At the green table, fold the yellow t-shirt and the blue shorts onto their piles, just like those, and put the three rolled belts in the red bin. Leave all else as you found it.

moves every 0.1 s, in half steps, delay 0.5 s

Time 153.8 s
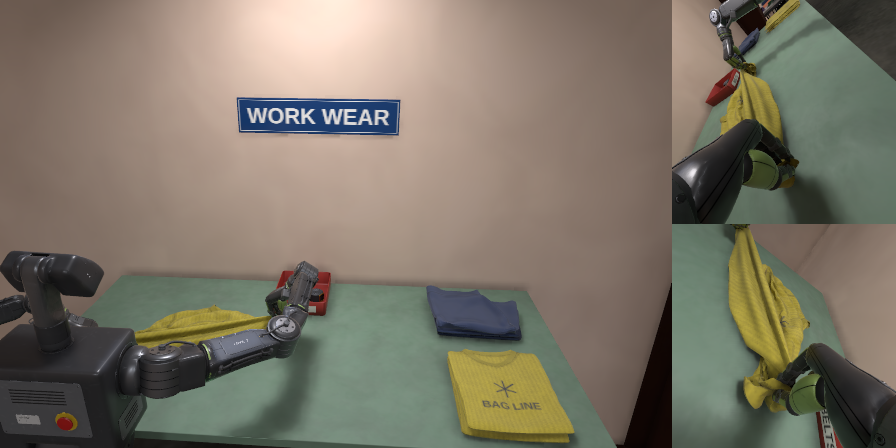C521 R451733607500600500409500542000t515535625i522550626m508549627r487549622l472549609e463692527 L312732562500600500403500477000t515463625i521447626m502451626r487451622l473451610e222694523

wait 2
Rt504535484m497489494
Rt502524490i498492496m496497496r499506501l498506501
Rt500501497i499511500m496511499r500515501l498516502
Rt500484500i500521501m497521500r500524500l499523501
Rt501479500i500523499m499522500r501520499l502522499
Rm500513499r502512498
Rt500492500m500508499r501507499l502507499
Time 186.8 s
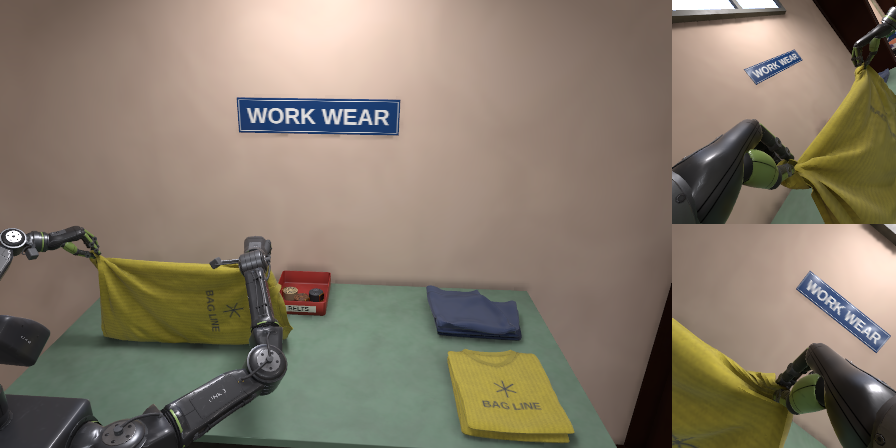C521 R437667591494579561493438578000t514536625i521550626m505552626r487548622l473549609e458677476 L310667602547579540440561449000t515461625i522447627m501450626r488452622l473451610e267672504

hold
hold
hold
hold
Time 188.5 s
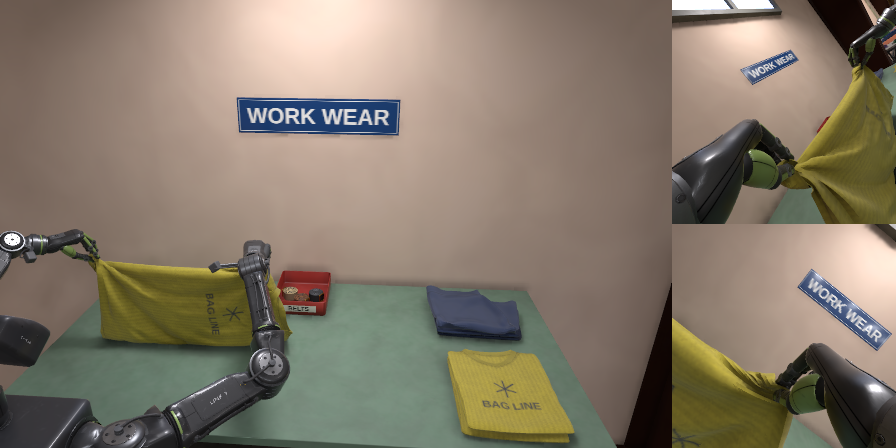C521 R437670588495580560493440580000t514536625i521550626m505552626r487548622l473549609e461679474 L310670599546580538437560451000t515461625i522447627m501450626r488452622l473451610e263675503

R497534461492498499500 L495536460495512507500
R497536461492498499500 L495536460496512508500
R497536461492498499500 L495536460496512508500
R495536460492498499500 L497536461495514507500
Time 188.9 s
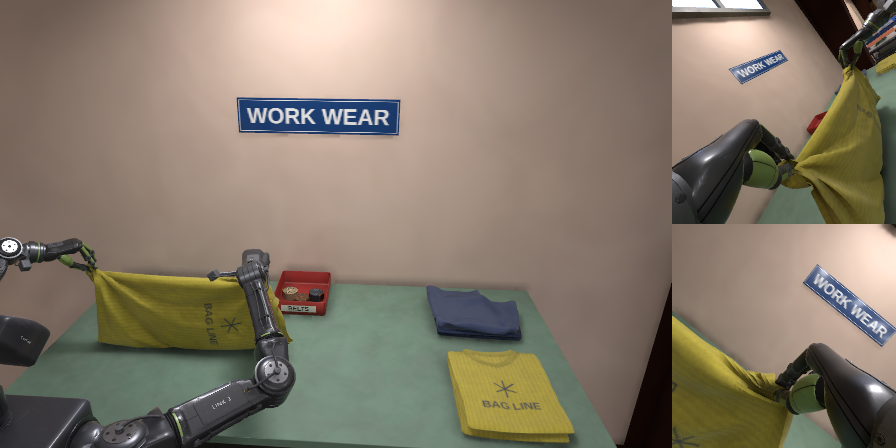C521 R436677582495582556492443582000t514536625i521550626m505552626r487548622l473549609e465682469 L309677593545583533431556454000t515461625i522447627m502450626r488452622l473451610e258681500

R495534460492498499500 L495534463497512505500
R497534461492498499500 L495536460495512507500e479514484
R497534461492500499500 L495536460495512507500
R495534460492500499500 L495534460496512508500
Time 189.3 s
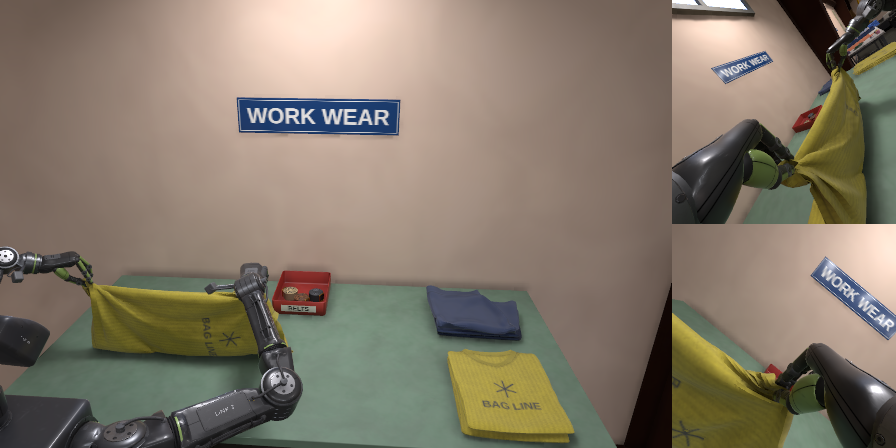C521 R436685574495586551491448585000t514536625i521550626m505552626r487548622l473549609e469685462 L309685584543586527425551459000t515461625i522447627m502450626r488452622l473451610e252687497

R495536460492498499500 L495536460496512508500
R497534461492498499500 L495534460495512507500
R497534461492498499500 L495534460495512507500
R495534460492498499500 L495534460497514505500
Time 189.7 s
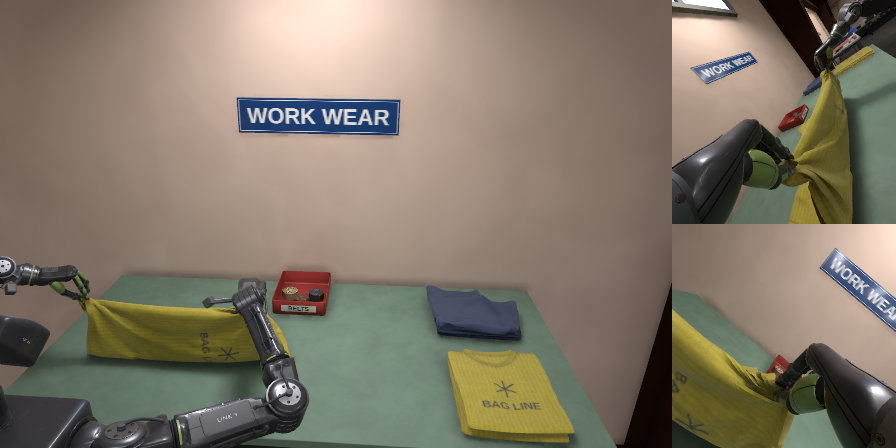C521 R435693566494589546490453588000t514536625i521550626m505552626r487548622l473549609e472687456 L308693576541589520419546464000t515461625i522447627m502450626r488452622l473451610e248690494

R497534458492498499500 L497534458498514507500
R497534458493498498500 L497536458498512507500
R497534458493498498500 L497534458498512507500
R497532458492498499500 L497534458499514508500
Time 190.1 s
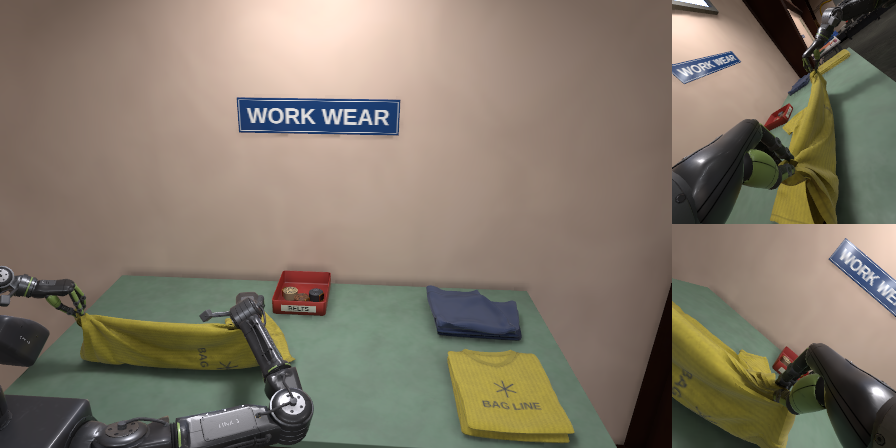C521 R434701557495591541489459590000t514536625i521550626m505552626r487548622l473549609e475688450 L307701567538591514414541470000t515461625i522447627m502450626r488452622l473451610e244694490

R497532458492498499500 L497534458499514508500
R495532460492498499500 L497534458498514507500
R494534458492498499500 L496534457498514507500e483504483
R496534457493498498500 L496532457499512508500t504467484m503511495
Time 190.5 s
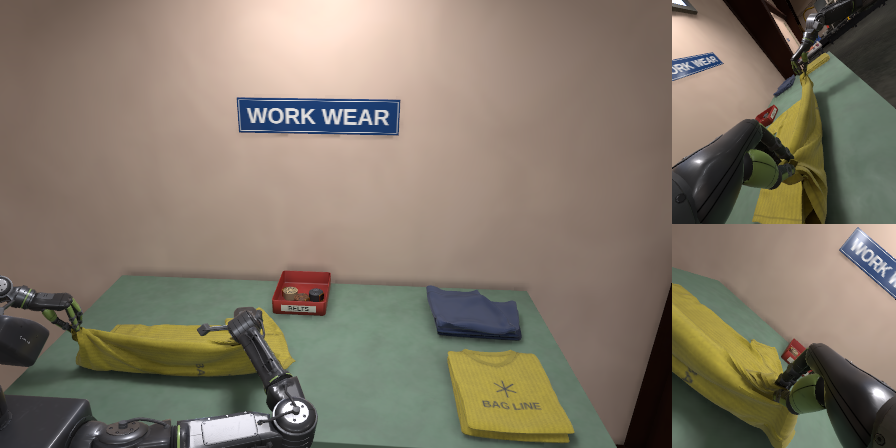C521 R434709548495593536487464592000t514536625i521550626m505552626r487548622l473549609e478688443 L306709559535593509409536478000t515461625i522447627m502450626r488452622l473451610e241697486

R496534457493496498500 L497532458499512508500
R497530458492496499500 L497532458498514507500
R497532458492498499500 L497532458498514507500t503466484
R496532457493498498500 L496534457499514508500
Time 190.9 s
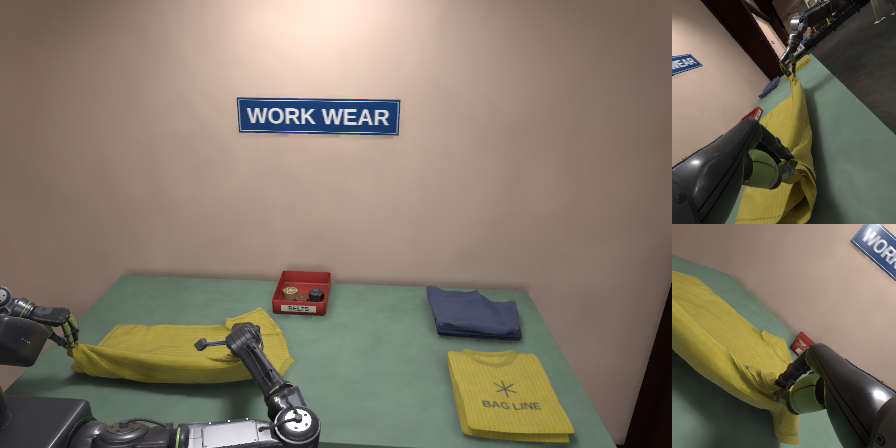C521 R433716541495595531486469594000t514536625i521550626m505552626r487548622l473549609e479688439 L306716551531595506406531486000t515461625i522447627m502450626r488453622l473451610e238700484

R496532457493498498500 L497532456499514508500
R496532457492498499500 L497532456499512506500i497522490
R495532460492498499500 L497532458499512506500
R497528461493500498500 L498530463501512507500
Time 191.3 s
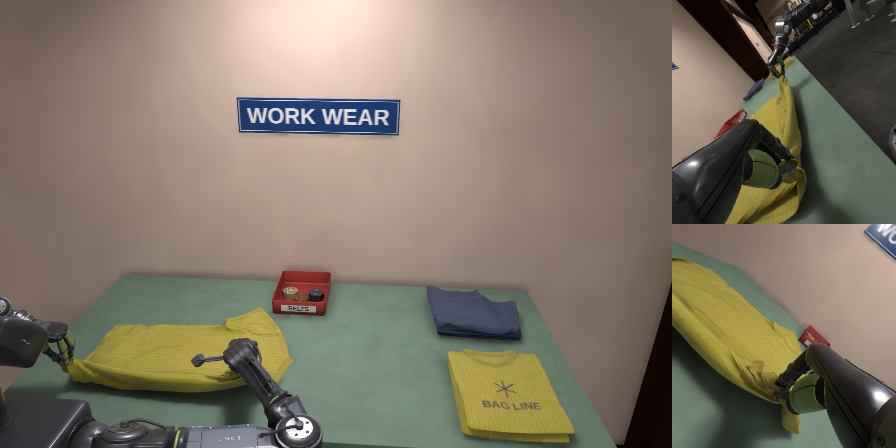C521 R432723532496597526484474595000t514536625i521550626m505552626r487548622l473549609e480687432 L305724542526597502404526495000t516461625i522447627m502451626r488453622l473451610e235701480

R498526466494500499500 L498526466501510507500
R499522470494500499500 L497522468499508506500
R497518474494500499500 L497518474500508503500
R496514480 L498514478500506503500
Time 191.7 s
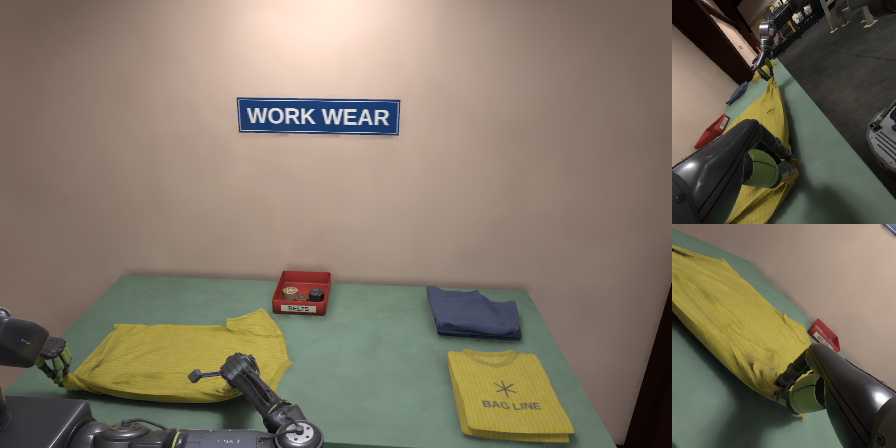C521 R431732522496598520482480596000t514536625i521550626m505552626r487548622l473549609e481684425 L304732532520598499402520505000t516461625i522447627m502451626r488453621l473451610e232703475

R497510484497500500500 L499510483500504503500
R499508486 L500508487500504503500
L499504493
hold
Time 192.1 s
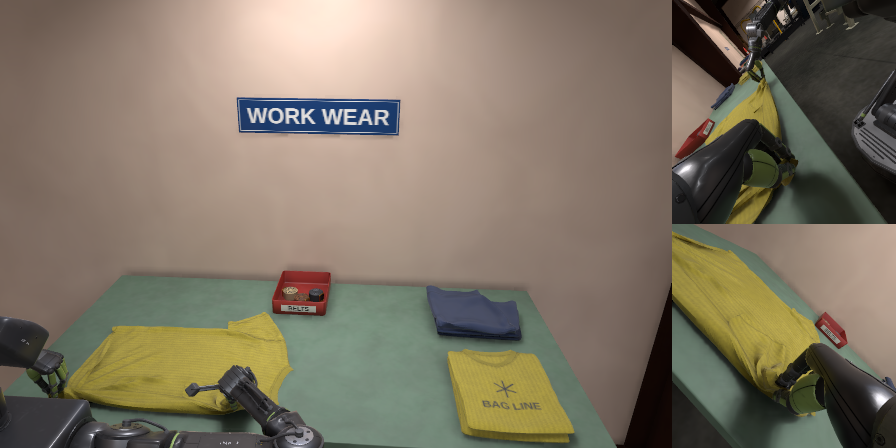C521 R431737515497599515482484597000t514536625i521550626m505552626r487548622l473549609e481683422 L304738525516599498402516513000t516461625i523447627m502451626r488453621l473451610e230704472

hold
hold
hold
R500498500
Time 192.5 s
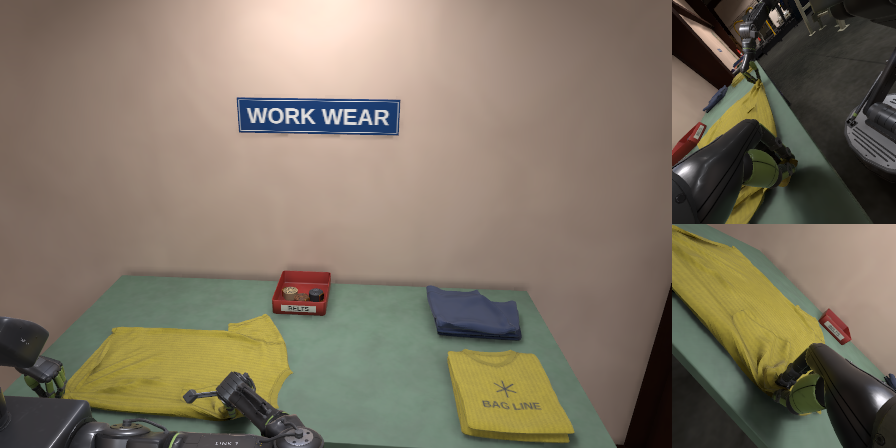C521 R430740511497599514482486597000t514536625i521550626m505552626r487548622l473549609e481682420 L304740522514599498402514516000t517461625i523447627m502451626r488453621l473451610e230704471

hold
R500498500
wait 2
R500498500500502500500 L500498500500502500500
R500498500499506498500 L498498501500504500500
R501496502499508498500 L498496504501508502500
R501496502500510500500 L499496506501510502500
R501496502498512501500 L499496508501510502500
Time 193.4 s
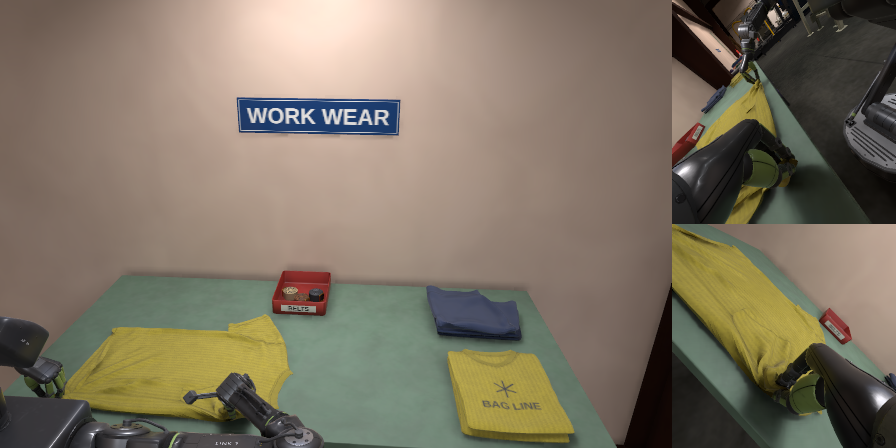C521 R431740512497599514482486597000t514536625i521550626m505552626r487548622l473549609e481683421 L304740521514599498402514516000t517461625i523447627m502451626r488453621l473451610e230704471

R501496502497514500500 L499496508501512502500
R503494503497516500500 L498494510500516503500
R503494503497518500500 L499494511500518503500
R503496503497520500500 L500494513503520503500
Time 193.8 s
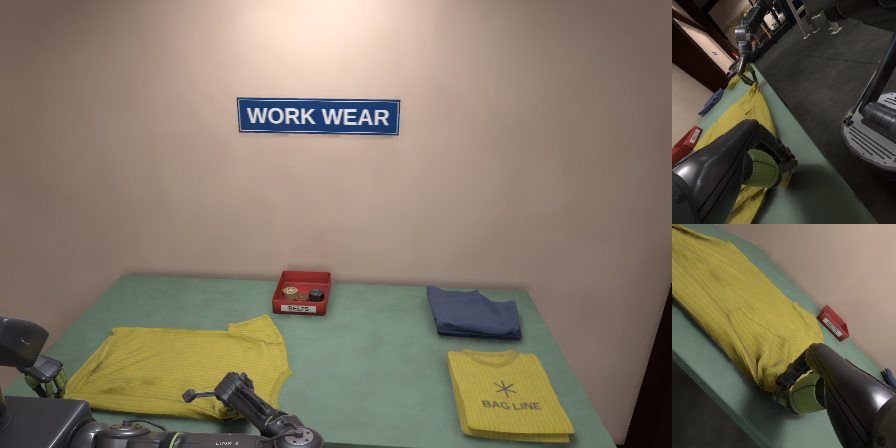C521 R431740512498599513486487598000t514536625i521550626m505552626r487548622l473549609e481683421 L304740522513599498403513521000t517461625i523447627m502451626r488453621l473451610e231704473

R504496505497520500500 L499494511503520503500
R504496505497520500500 L499496511501520504500e520492525
R503496503497520500500t505536483 L497496513501518504500
R503498503497522500500e499506521 L500496513501518502500
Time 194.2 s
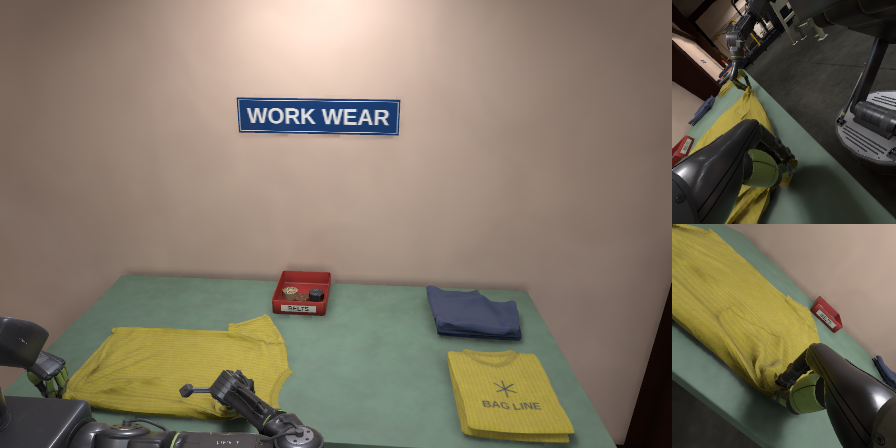C521 R432739513499599511499489599000t514536625i521550626m505552626r487548622l473549609e481685424 L303739525511599496406512532000t517461625i523447627m502451626r488453621l473451610e235705478

R503498503497522500500 L499496511501520502500
R504496505497520500500 L499496511503520503500
R503498503497520500500 L499496511503520503500
R503496503497520500500 L499496511503520503500
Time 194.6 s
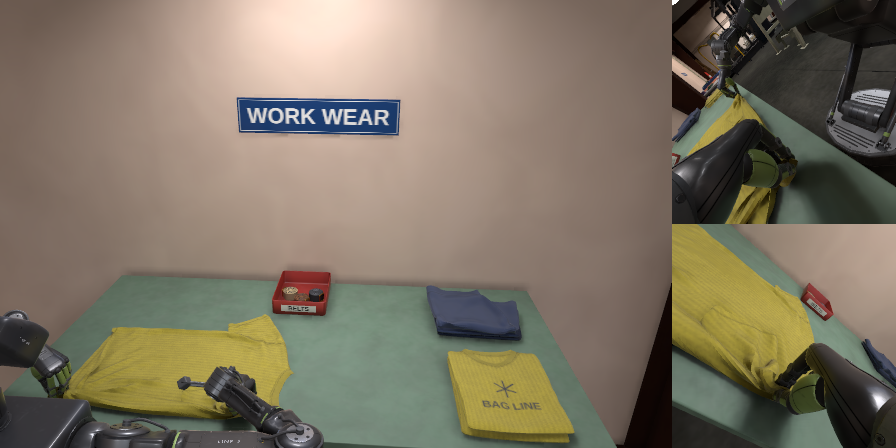C521 R432739514501600509514491599000t514536625i521550626m505552626r487548622l473549609e481687428 L303739528508600496411509546000t517461625i523447627m502451626r488453621l473451610e239703483

R504496505497520500500 L499496511501520504500
R504498505497522500500 L499496511501518504500
R503498503497522500500 L499498511501518502500
R503498503498520501500 L499498511501520502500e521484519
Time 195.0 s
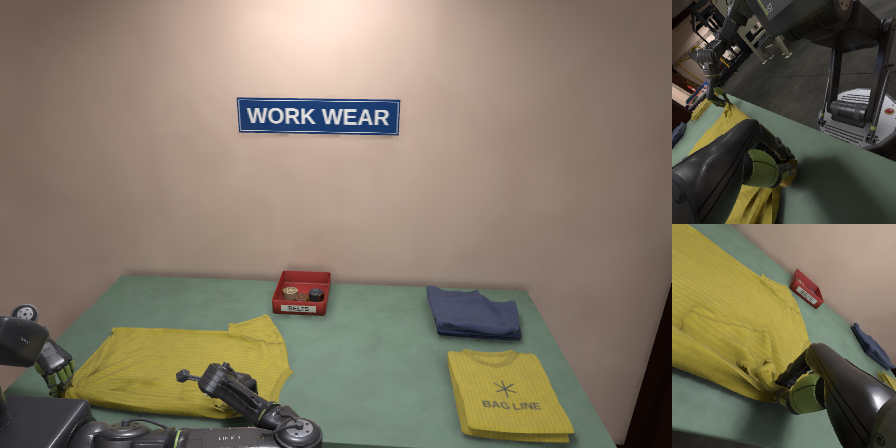C521 R433739515502600507530493595000t514536625i521550626m505552626r487548622l473549609e480689434 L303738531507600496419507558000t517461625i523447627m502451626r488453621l473451610e244703488

R503498503498518501500 L499498511501522502500e518474519
R504498502498520501500 L499498511501522502500e518470519
R504500502498520501500e492502522 L499500511501520502500e520474518
R504500505500520500500 L499500511503520500500e518474516
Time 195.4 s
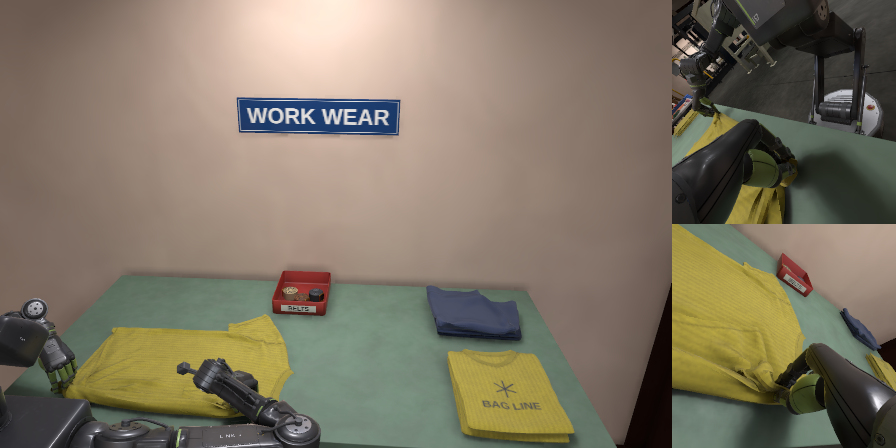C521 R434739516503600504544495590000t514536625i521550626m505552626r487548622l473549609e478691439 L303738533504600496428506569000t517461625i523447627m502451626r488453621l473451610e250701492

R504500505500520500500 L498500510503520500500e518474516
R503502503498520501500 L498500510501520502500e521474516
R503500503498520501500 L500500510501520502500e524474517
R503500503498518501500 L499502511501522502500e527480514
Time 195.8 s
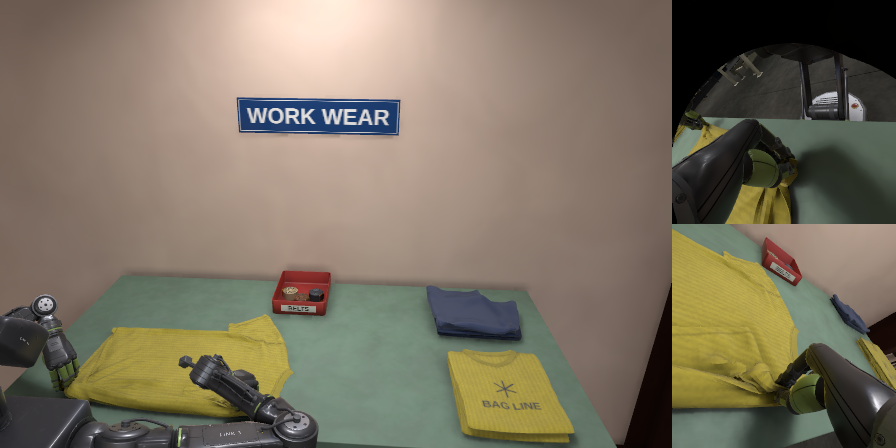C521 R435739517502600503557496582000t514536625i521550626m505552626r487548622l473549609e477693443 L303738536503600496440504580000t517461625i523447627m502451626r488453621l473451610e254696497

R504500505498520501500 L499502511503522500500e526482512
R504504505498520501500 L499504511503520500500e524476514
R503504503497520500500 L498504510501520502500e527478514
R503502503499518498500 L499502508501520502500e529488513
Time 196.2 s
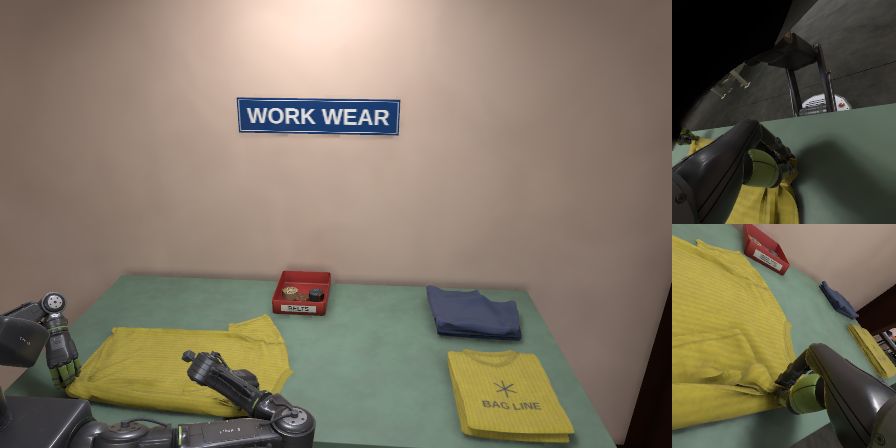C521 R436740518502600502568497573000t514536625i521550626m505552626r487548622l473549609e475695448 L303739539501600497453503588000t517461625i523447627m502451626r488453621l473451610e258690500

R504500505500518500500 L499500508503520500500
R503504503498518501500 L499504508501518502500e527490511
R501502502498516501500 L498502507501516502500
R501502502500512500500 L499502506501512502500
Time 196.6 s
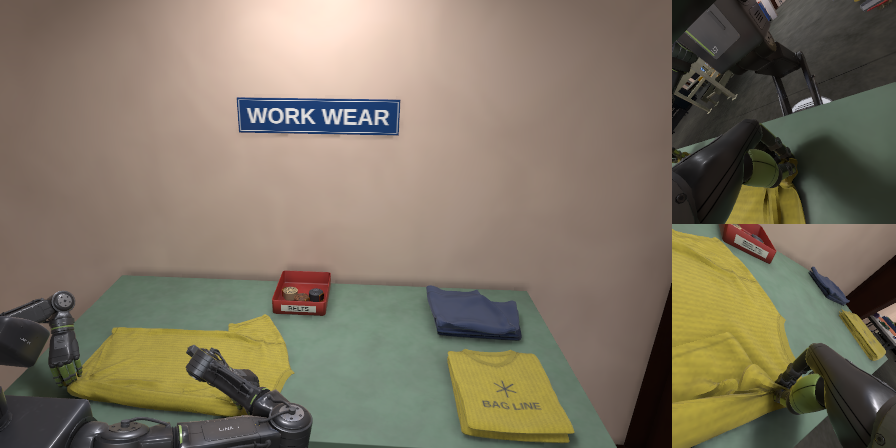C521 R436741519501600500578499562000t514536625i521550626m505552626r487548622l473549609e473697452 L303740541501600498467502594000t517461625i523447627m502451626r488453621l473451610e263686503

R501500502500510500500 L498502504500510500500
R500500500500508500500 L497502503500508500500
R500498500500506500500 L497502503503506500500
R500498500
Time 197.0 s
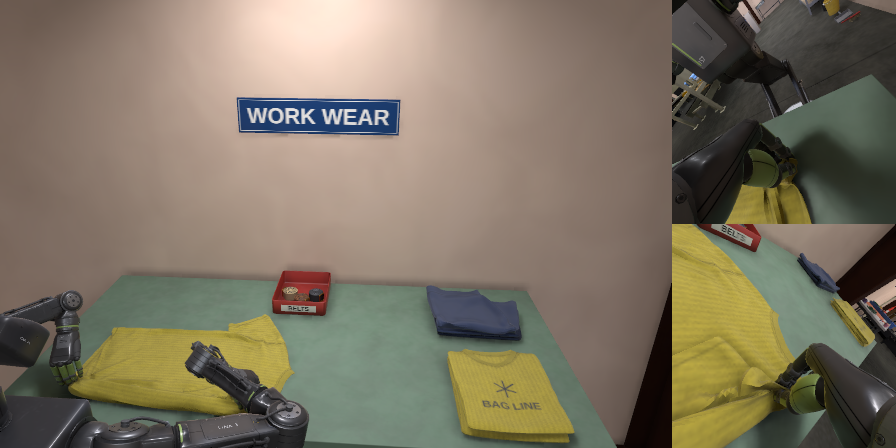C521 R437741520501600500585499553000t514536625i521550626m505552626r487548622l473549609e472697454 L303741544500600499479501598000t517461625i523447627m502451626r488453621l473451610e267684504

L499498498500502500500
hold
hold
Rt505535484i498482492 Lt502467484i496521491l500499500
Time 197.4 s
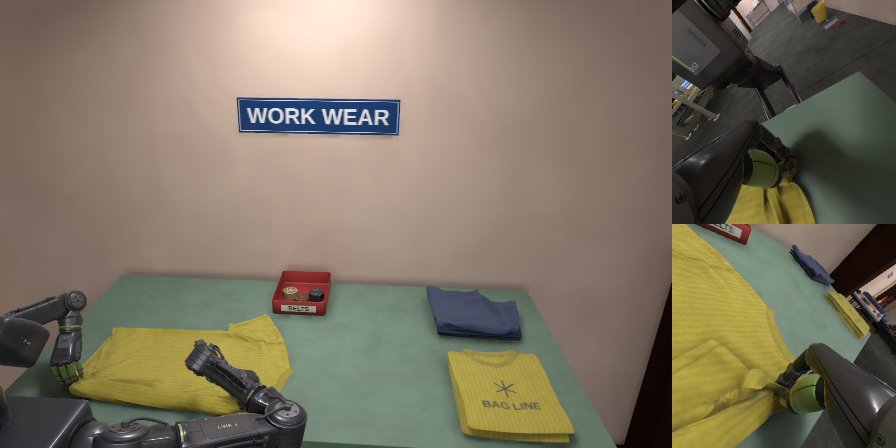C521 R437742521500600500589500546000t514536625i521550626m505552626r487548622l473549609e470699457 L302742545500600500486500599000t517461625i523447627m502451626r488453621l473451610e270684505

Rt504524490i499491496m499498497r500506501l498507501 Lt500479490i497512495m502503497r499492502l498493501
Rt502500497i500511500m498513499r499516501l497519502 Lt498503498i499492499m501487500r498482502l497484501
Rt501483500i500524501m499518500r500525500l499526501 Lt498520500i499481500m500475501r499474501l500473500
Rt502479500i500524500m499522500r500521500 Lt498525500i499478498m501479499r500477499
Ri500516499m500514500r501510499 Lm502487498r502486498
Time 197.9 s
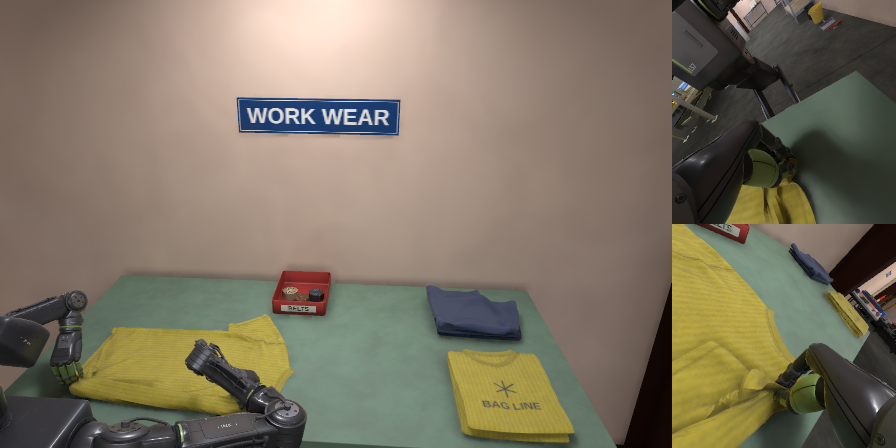C521 R438742521500600499589500546000t514536625i521550626m505552626r487548622l473549609e470699457 L302742545500600500487500599000t517461625i523447627m502451626r488454621l473451610e271684505

Rt500492500i500508499r501506499l502506499 Lt500509500m502493499r501493499l501494499
Rl501504499 Lt500501500i500498500
Ri500502500
Rt500501500
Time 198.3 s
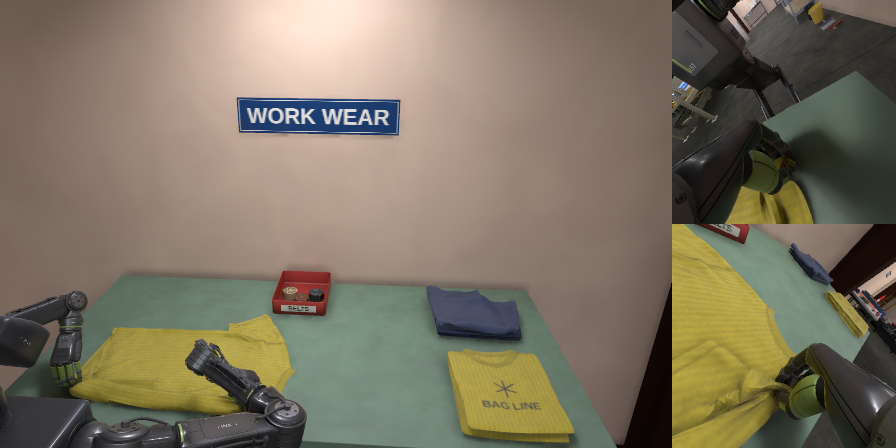C521 R438742521501600499589500546030t515525625i521569626m504569626r487571623l471573611e470699457 L302742545500600500487500599029t515475625i521431626m502430626r486430622l471427610e271684505

hold
R499496498 L499496498
R499494498 L499494498
R499490498 L500492497
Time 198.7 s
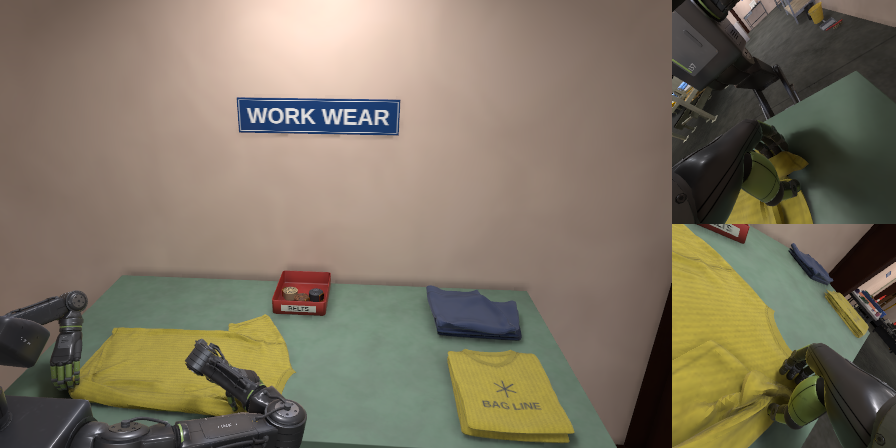C521 R438742521501600499589500546045t515517625i521577625m504576625r488577622l472579609e470699457 L302742545500600500487500599044t515483625i521423625m504424625r488423621l473421610e271684505

R499488498 L500488497
R499482498 L497482497500498500500e499482498
R500476497501498502500 L496476498e498476501
R500468497e503498497 L496470498500498500500e500474500
R500464497e501488504 L496464498500496500500e500478500
R500460500500498500500 L497460500502496499500
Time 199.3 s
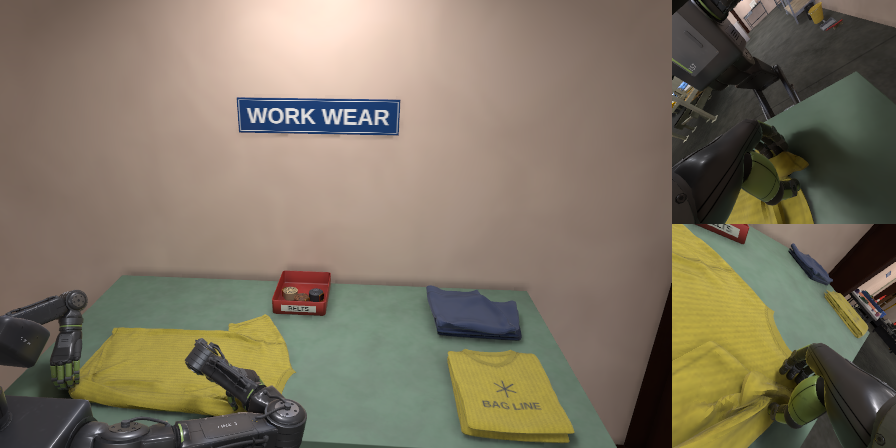C521 R438741521501600499589500546044t515517625i521577625m504576625r488577622l472579609e470698457 L303741545500600500487500599044t515483625i521423625m504424625r488423621l473421609e271684505

R500464500 L494466499500494500500
R498472501500494500500 L497476500500490500500
R500482503502490499500 L498486501500484500500
R499488506502486499500 L497490503500478500500
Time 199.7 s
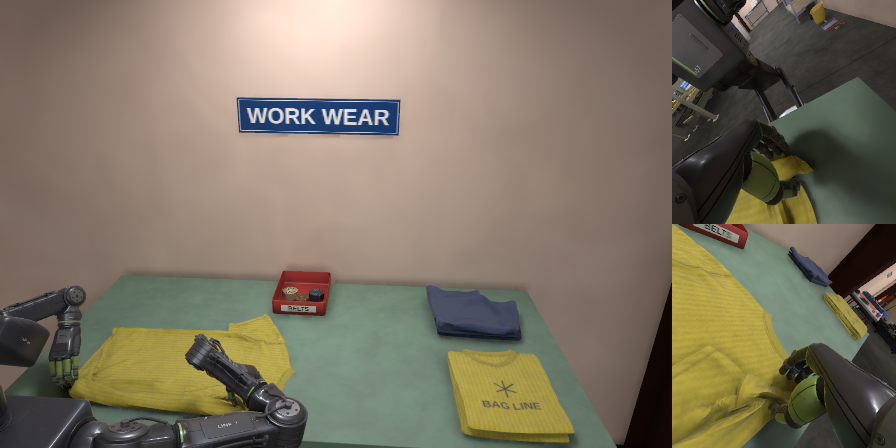C521 R438736521500600500588500547044t515517625i521577625m504576625r488577622l472579609e471696457 L302736545500600500486500599044t515483625i521423625m504424625r488423621l472421609e270678505

R498488507500484500500 L497492503500476500500
R499486508500484500500 L497492503500474497500
R499486511500482500500 L497492503502472499500
R497486515500482500500 L497490505500470500500
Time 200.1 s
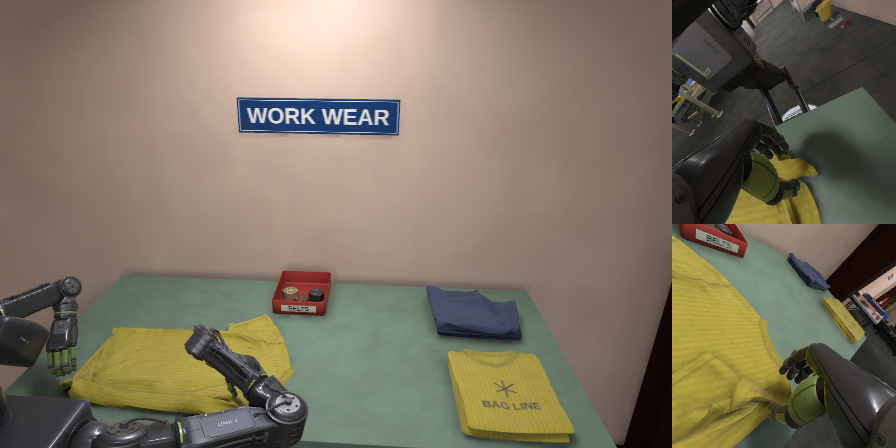C521 R438729521500600500587500550044t515517625i521577625m504576625r488577622l472579609e471694457 L302730546500600500479500598044t515483625i521423625m504424625r488423621l472421609e269676505

R497488518502482499500 L498490507500468500500
R495490519502480499500 L498492507500468500500e485494491
R497490521500480500500 L499494506502470499500e482492491
R495488522500482500500 L498494507502470499500
